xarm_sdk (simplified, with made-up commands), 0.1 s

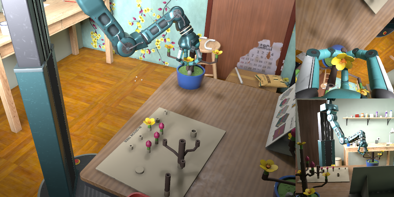R 538 102 173, 0 0 -100, -86 50 0, 8, tips 0 -15 136, 8 5 136, -10 6 136. Base. Camera 248 -1156 824, 7 83 -55, 100 -8 0
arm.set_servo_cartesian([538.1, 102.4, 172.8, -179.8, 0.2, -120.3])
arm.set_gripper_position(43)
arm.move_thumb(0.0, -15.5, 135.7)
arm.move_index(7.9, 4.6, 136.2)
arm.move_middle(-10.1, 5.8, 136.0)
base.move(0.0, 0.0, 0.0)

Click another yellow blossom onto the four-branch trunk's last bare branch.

arm.set_servo_cartesian([539.1, 103.3, 171.7, -179.8, 0.2, -120.3])
arm.set_gripper_position(0)
arm.move_thumb(0.0, -6.5, 129.7)
arm.move_index(-5.1, -1.4, 125.2)
arm.move_middle(2.9, -1.2, 125.0)
